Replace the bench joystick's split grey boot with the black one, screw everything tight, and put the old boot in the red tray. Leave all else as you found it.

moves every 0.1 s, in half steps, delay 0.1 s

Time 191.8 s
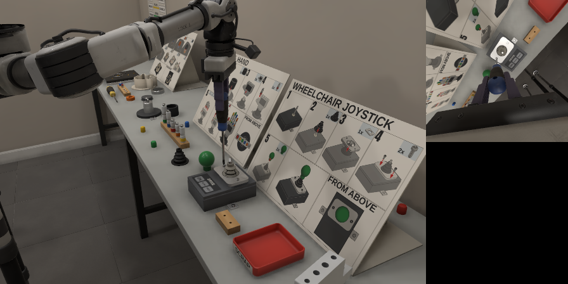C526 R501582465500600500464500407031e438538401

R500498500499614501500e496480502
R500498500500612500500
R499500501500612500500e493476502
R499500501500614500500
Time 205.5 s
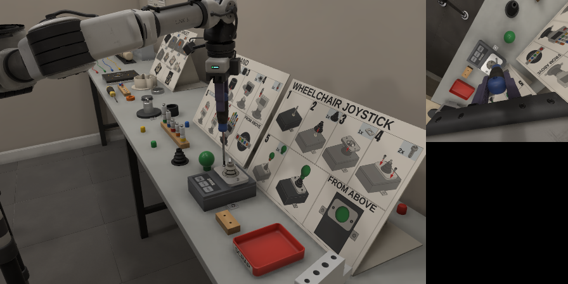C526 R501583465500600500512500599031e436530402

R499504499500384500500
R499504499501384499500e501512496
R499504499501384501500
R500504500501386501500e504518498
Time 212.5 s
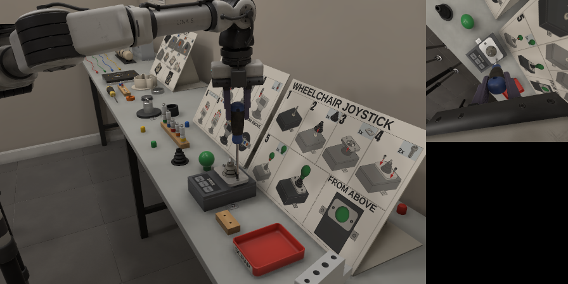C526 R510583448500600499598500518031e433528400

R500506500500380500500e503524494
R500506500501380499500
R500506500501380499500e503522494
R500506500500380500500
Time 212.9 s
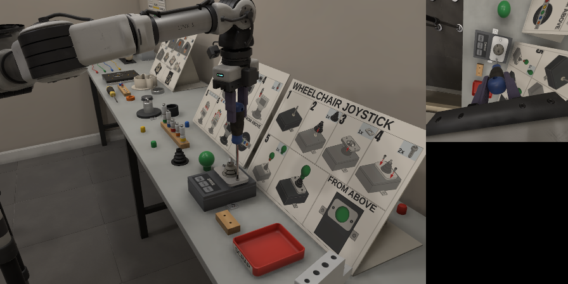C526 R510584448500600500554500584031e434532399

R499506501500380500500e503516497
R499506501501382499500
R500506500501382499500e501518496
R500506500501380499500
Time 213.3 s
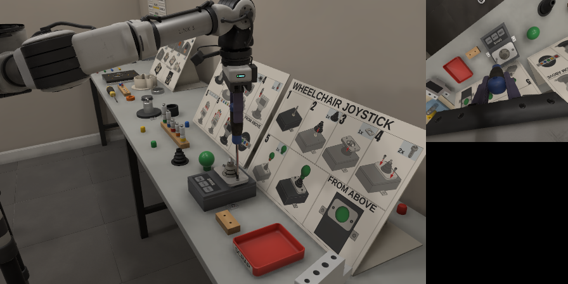C526 R510584448500600500475500597031e435536398

R500506500500380500500e500514497
R500506500501380499500
R500506500500380500500e501512499
R501506501501380501500
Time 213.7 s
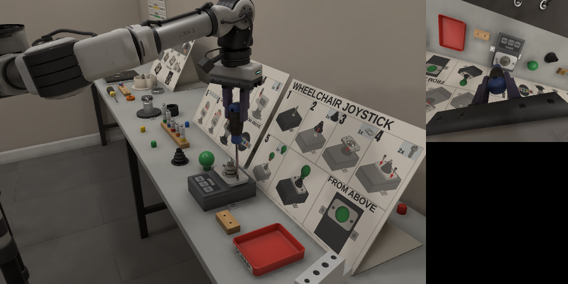C526 R509583448500600500412500548031e435538398

R501506501500380500500e503514500
R500506500503380500500
R500506500503380500500e500512497
R501506499503380500500
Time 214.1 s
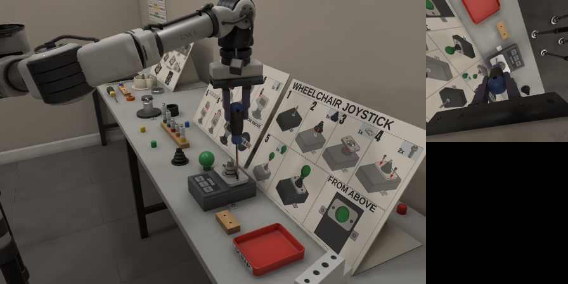C526 R510583448500600499405500469031e436541398

R500506500501380501500e503512500
R501506501500380500500e504512501
R501506501500380500500
R500506500501380501500e499508499
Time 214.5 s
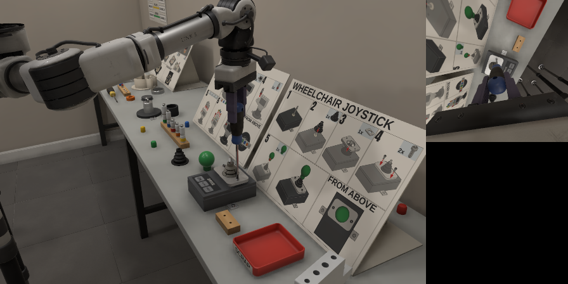C526 R510583448500600499459499409031e436543398

R500506500501380501500
R500506500501406501500
R500506500501450501500
R500506500501484501500
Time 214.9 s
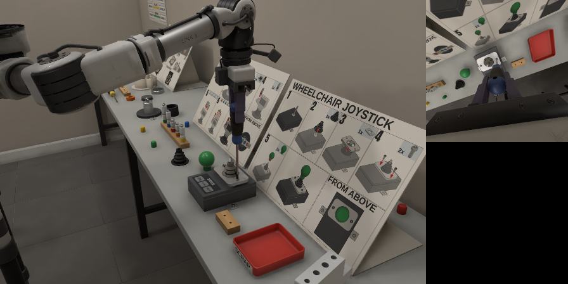C526 R510583448500600499534499406031e437544398

hold
hold
R501498501
R503492500501506501500e499486501
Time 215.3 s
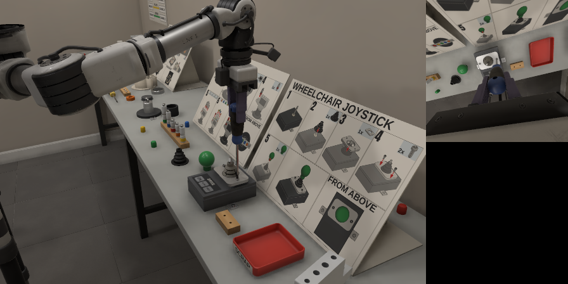C526 R510583448500600499540499408031e437545398

R501490501500544500500
R500494500500584500500
R499498499500608500500e499494499
R499500499500612500500
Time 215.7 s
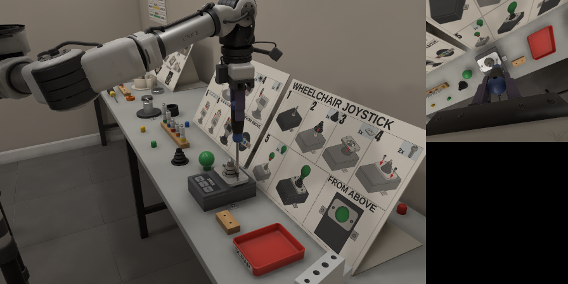C526 R510582448500600500513500401031e437543399

R497498500499612501500e496488499
R499500501499612501500
R500500500500614500500e496486499
R500500500500614500500
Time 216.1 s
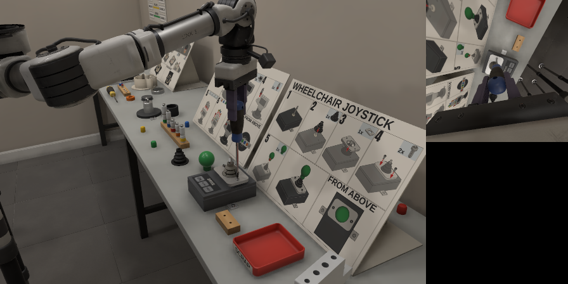C526 R510582448500600500440499420031e436542398

R500498500500614500500e496488499
R499500501501612501500
R499500501501612501500e497486500
R499500501501612501500
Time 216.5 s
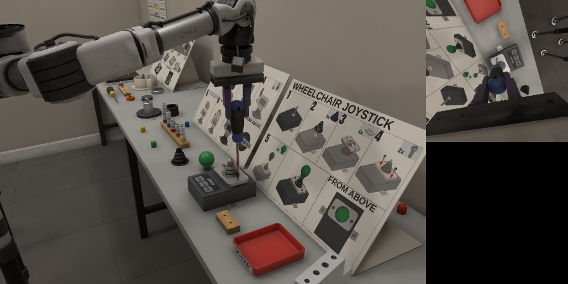C526 R510582448500600500401500486031e436540398

R501498501499614501500e497482503
R501500501499614501500
R501500501499614501500e496482502
R501500501500612500500
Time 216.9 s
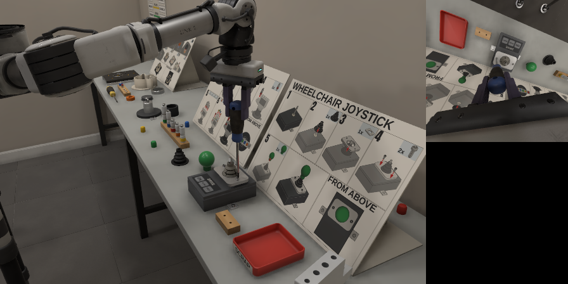C526 R510582448500600500420500560031e435537399

R500498500500612500500
R500500500500614500500e496484502
R500500500500614500500
R501498501500614500500e496478504
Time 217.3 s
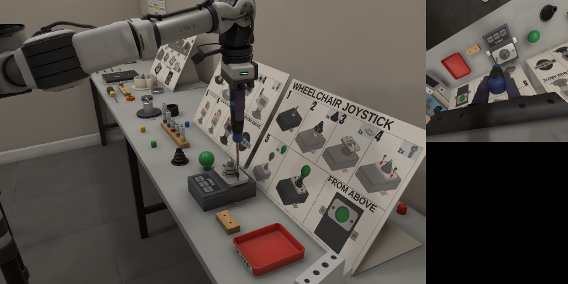C526 R510582448500600500486500599031e435534399

R500498500501612501500
R501498499501612501500e496478504
R501500499500614500500
R501500499500606500500
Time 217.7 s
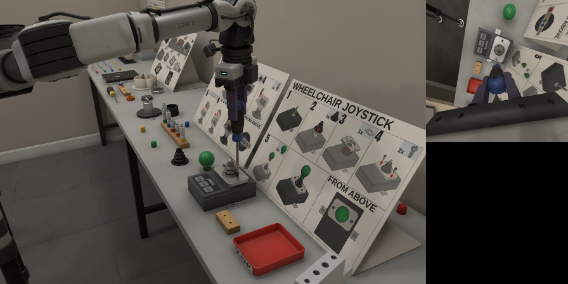C526 R510582448500600500560500580031e434530399

R500500500500570500500
hold
hold
R500500500500500500500
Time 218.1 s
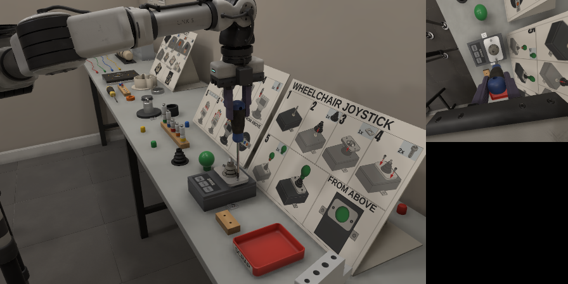C526 R510582448500600500591500541031e433528400

hold
R500504500
R497510500e500496500
R497510500500476500500e500504497
R500506500500434500500e503512497
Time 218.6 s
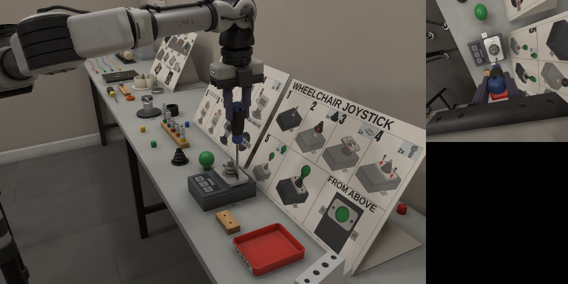C526 R510583448500600500591500541031e433528400

R500504500500400500500
R500504500500386500500e504522496
R499504501501384499500
R500504500501384499500e501518496
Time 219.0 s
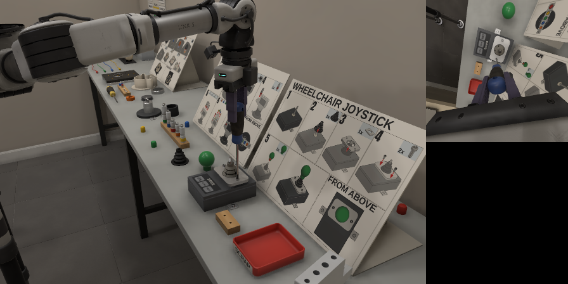C526 R510583448500600500546500589031e434531399

R500504500501384499500
R500504500501384499500e503516497
R499504501500384497500
R500504500501384499500e503516497
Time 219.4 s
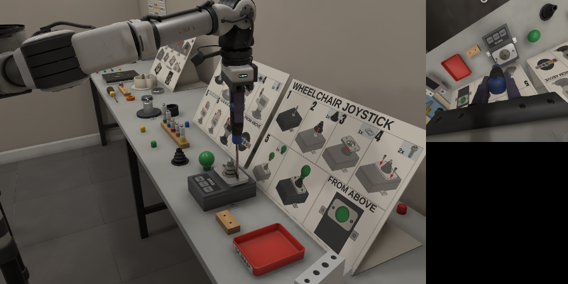C526 R510583448500600500469500595031e434535398

R500504500501384499500
R500504500501384499500e503516497
R500504500501384499500
R500504500501382499500e501510499
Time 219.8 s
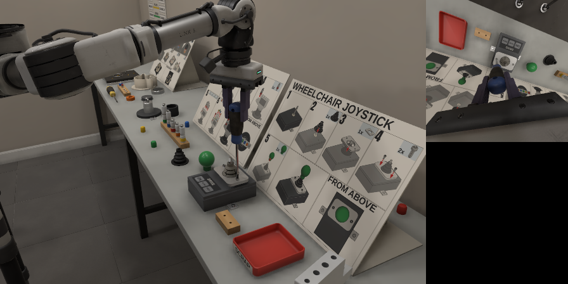C526 R509583448500600500410500544031e435538398

R501504501501382499500
R501504501501384499500e503512500
R501504501501384499500
R500504500501384499500e501512499
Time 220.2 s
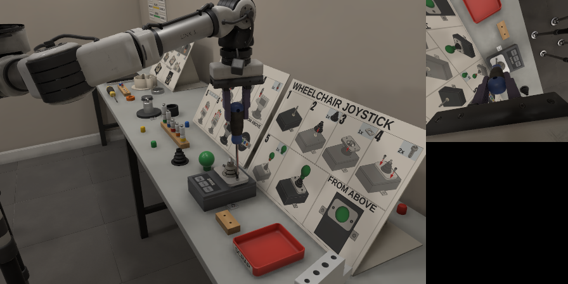C526 R510583448500600500406500467031e436540398

R500504500501384499500
R500504500501384499500e501510499
R501504501500384500500
R501504501500384500500e506508503
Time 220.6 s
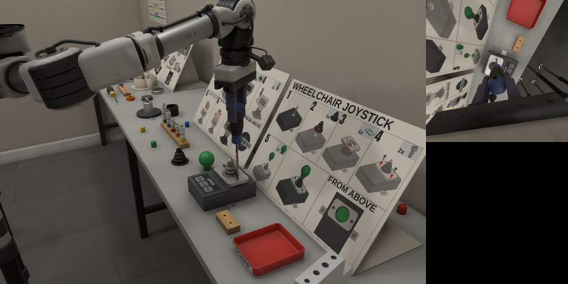C526 R510583447500600499458500409031e436542398

R501504501501384501500
R500504500501382501500e499506499
R500504500501406501500
R500504500501450501500
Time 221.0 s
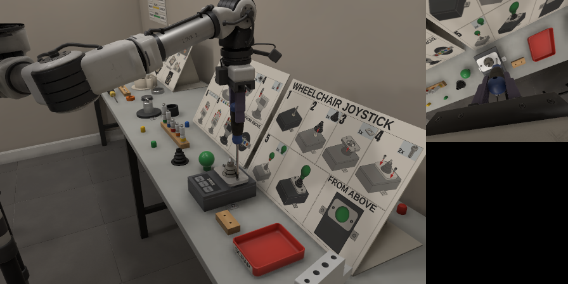C526 R510583448500600499535499406031e437544398

hold
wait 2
R500498500
R500492500500506500500
R500490500500542500500
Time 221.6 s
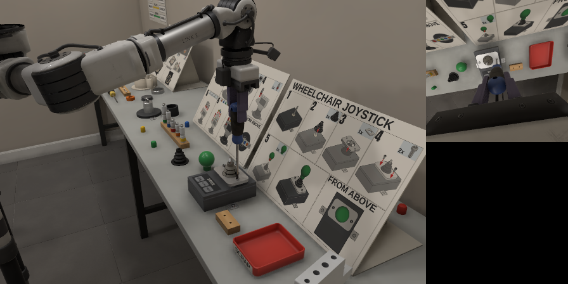C526 R510583448500600500546500411031e437544398

R497494500500584500500e496488499
R497498500500608500500
R499500499500612500500e494486497
R499500501501612501500
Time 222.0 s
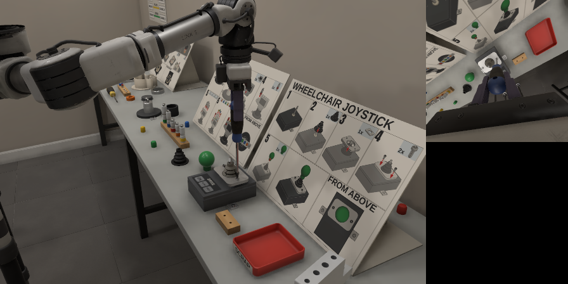C526 R510582448500600500501500400031e436542398

R499500501501614501500
R500500500499614501500e499488501
R500498500499612501500
R500498500499612501500
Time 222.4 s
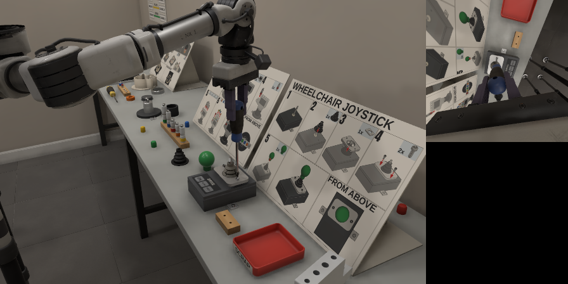C526 R510582448500600500430500428031e436541398

R499500501500614500500e499492499
R499500501500614500500e496484499
R499500501500612500500
R500500500501612501500e499488501
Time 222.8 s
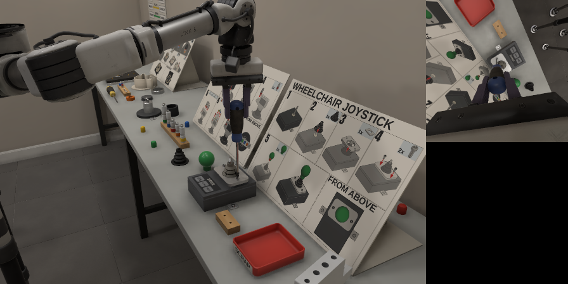C526 R510582448500600500400500499031e435538398

R501500501501614501500
R501498501500614500500e496482502
R500500503499612501500
R500498500499612501500e499482504
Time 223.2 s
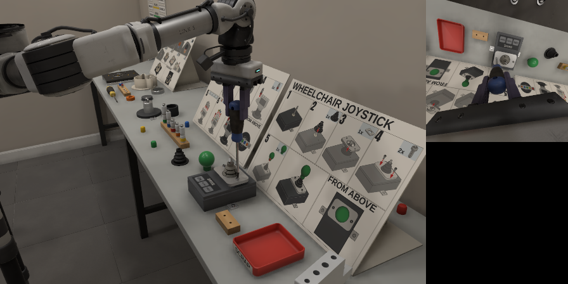C526 R510582448500600501428500570031e435536398

R500500500501614501500e496480502
R501498499500614500500
R501500499500614500500e493478502
R501500501500612500500
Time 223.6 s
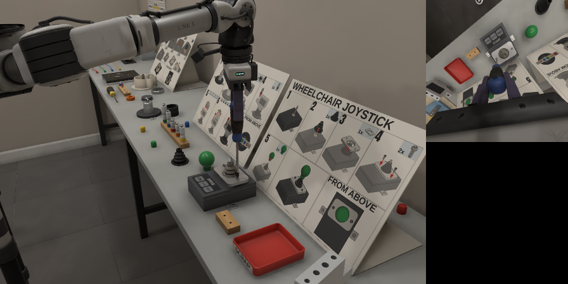C526 R510582448500600500499500600031e434532399

R500500500500612500500
R500498500500614500500e497480506
R501500499500606500500
R501506499500570500500
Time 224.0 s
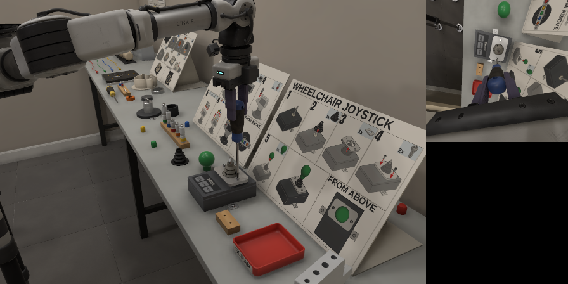C526 R510582448500600500570500572031e433529399

R500512500501522501500
R499510501500462500500e500506497
R499504501500416500500e501512496
R500504500500392500500
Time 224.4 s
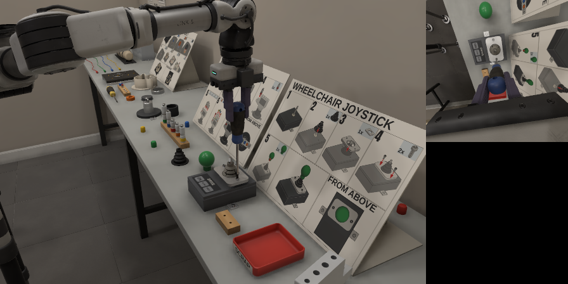C526 R510583448500600500583500556031e433528400

R500504500500386500500e503522494
R500504500501384499500
R500504500501384499500e500518494
R500504500500384500500
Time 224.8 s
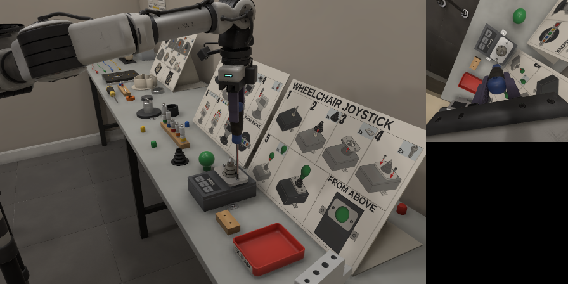C526 R510583448500600500522500597031e434532399

R500504500501384499500e501516496
R500504500501384499500
R500504500501386499500
R500504500501386499500e503518497
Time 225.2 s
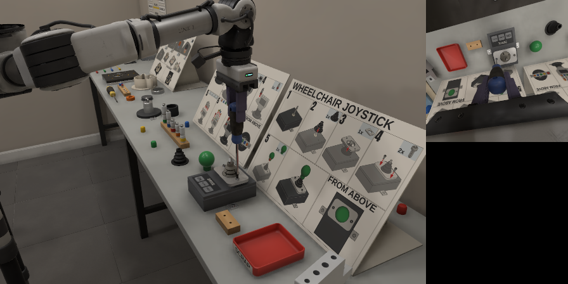C526 R510583448500600500447500585031e434535398

R500504500501384499500
R500504500501384499500e501510499
R500504500501384499500
R501504501501384499500e501512499
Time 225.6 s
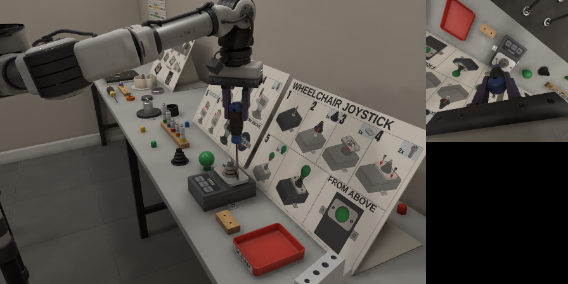C526 R510583448500600500403500522031e435538398

R501504501501384499500
R501504501501384499500e501512499
R500504500501384499500
R500504500501384499500e501512499
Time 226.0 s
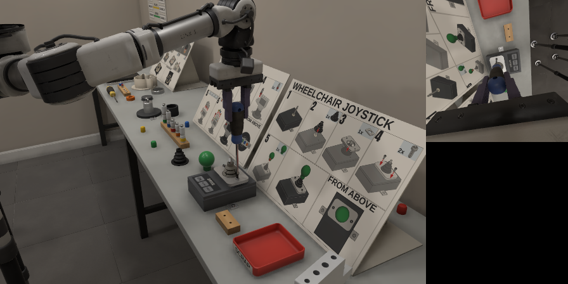C526 R510583448500600500415499447031e436540398

R501504501501386499500
R501504501501386501500e504512501
R501504501501384501500
R500504500503384500500e503508500
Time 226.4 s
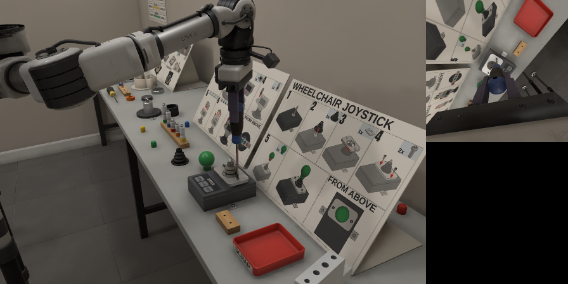C526 R510583448500600499477499403031e436542398

R500504500503392500500
R500504500501428501500
hold
hold
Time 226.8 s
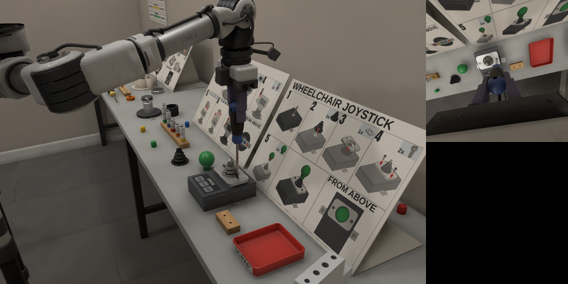C526 R510583447500600499545499410031e437544398

hold
R500498500
R501492501500506500500
R500492500500542500500e497488500
R497494500500584500500e496486499
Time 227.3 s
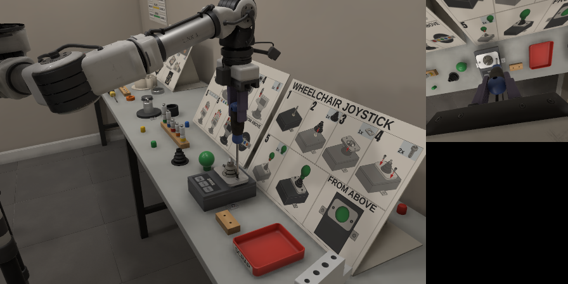C526 R510583448500600499545500411031e437544398

R497498497501608501500
R499498499500612500500e500490500
R500500500499614501500
R499498501499614501500e499488501
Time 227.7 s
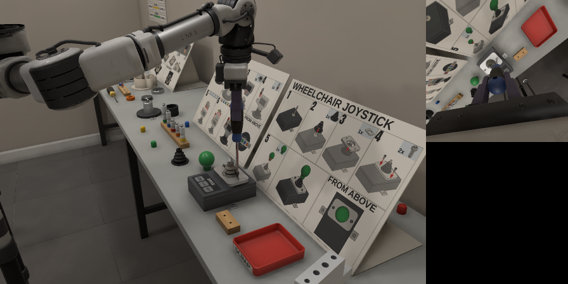C526 R510582447500600500482500402031e436542398

R499500501500614500500e497490500
R499500501500612500500e496488499
R499500501500612500500
R499500501501612501500e496486499
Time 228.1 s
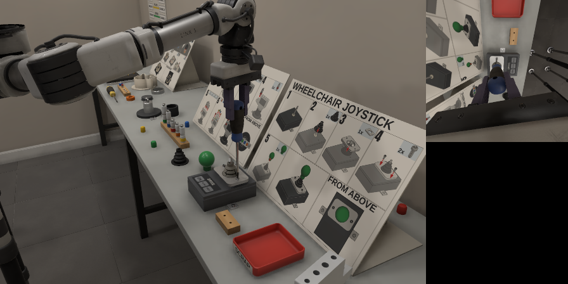C526 R510582448500600500417500443031e436540398

R500500500501614501500
R500498500499614501500e496482502
R500500500499614501500
R500498503500612500500e496482502
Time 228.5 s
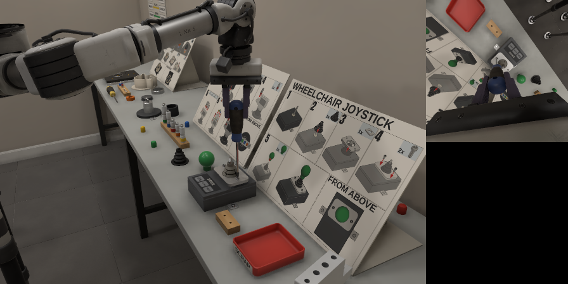C526 R510582448500600500402500518031e435537398

R501500501500612500500
R501498501500614500500e497482503
R501500501501614501500
R500498500501614501500e496480502
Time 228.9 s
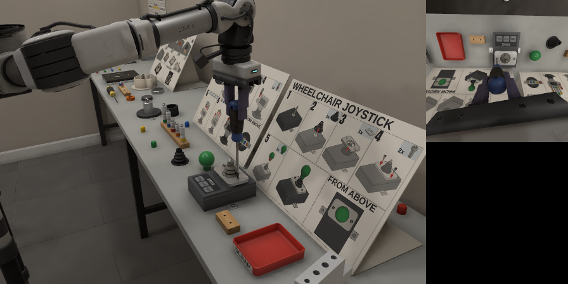C526 R510582448500600500443500582031e434534398

R501500499500612500500
R501498499499612501500e496476504
R501500501500612500500
R500500500500614500500e496480504
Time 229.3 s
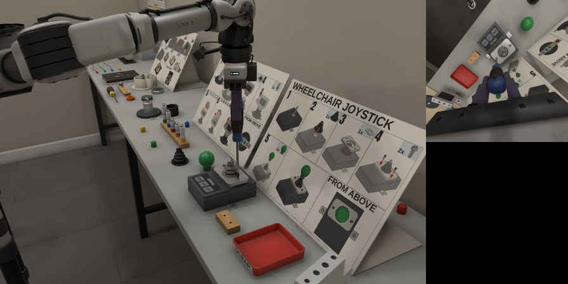C526 R510582448500600500518500598031e434531399

R500500500500614500500
R500500500501606501500e496476507
R500506500500570500500
R500510500500522500500
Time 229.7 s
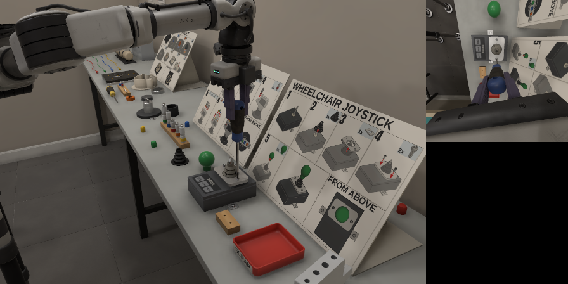C526 R510582448500600500582500558031e433527400

R500510500500462500500
R500504500500416500500e503520494
R500504500500392500500
R500504500501386499500e501520493
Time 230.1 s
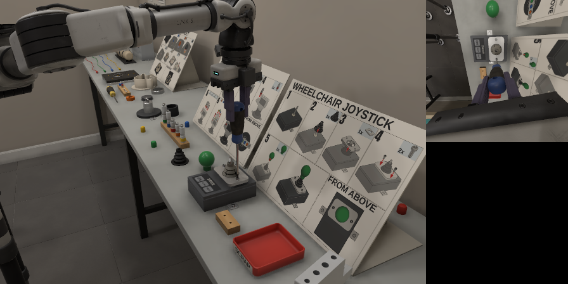C526 R510583448500600500573500569031e433528400

R500504500501384499500
R500504500501384499500e503520494
R500504500501384499500
R500504500501384499500e504522496
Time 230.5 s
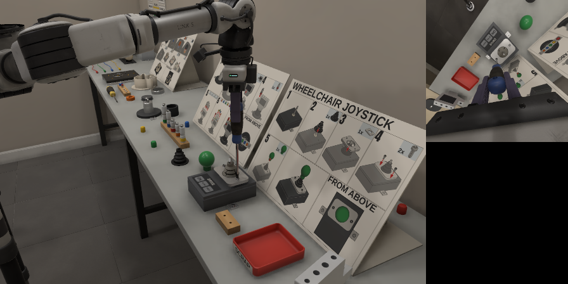C526 R510583448500600500503500600031e434532399

R500504500501384499500
R500504500501384499500e503518497
R500504500501386499500
R500504500501386499500e501510499
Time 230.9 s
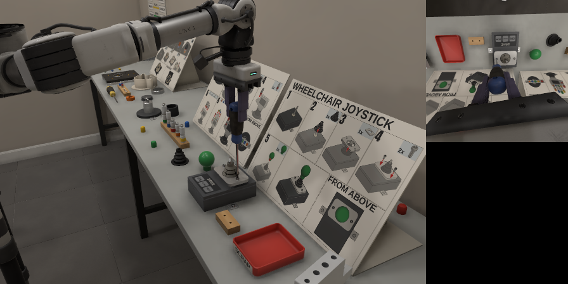C526 R510583448500600500431499573031e435536398

R500504500501384499500
R500504500501384499500e500512497
R500504500501384499500
R501504501501384499500e501512499
